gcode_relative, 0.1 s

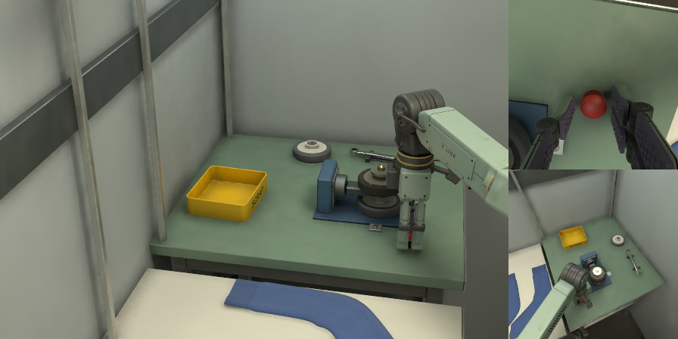R 630 4 23, 0 0 -100, -3 100 0, 40. Camera 726 1209 766, 14 -88 -45, -99 -14 -3

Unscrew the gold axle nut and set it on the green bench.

G91 G1 X0.1 Y0.1 Z14.3 A0.0 B0.0 C-1.5 S24.0
